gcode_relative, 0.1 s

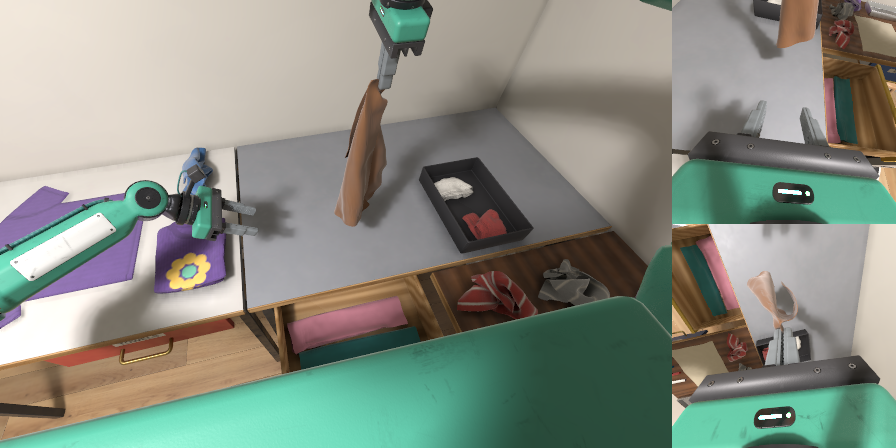R 591 -200 1250, 15 1 -99, 99 2 15, 2. L 563 95 962, 3 -82 -57, -100 -3 -1, 50. Base. Head -12 54. Camera 127 -15 1507, 57 -12 -81, -21 -98 0

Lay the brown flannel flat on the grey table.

T1 G91 G1 X0.0 Y0.0 Z0.0 A0.4 B0.2 C-1.7 S2.9
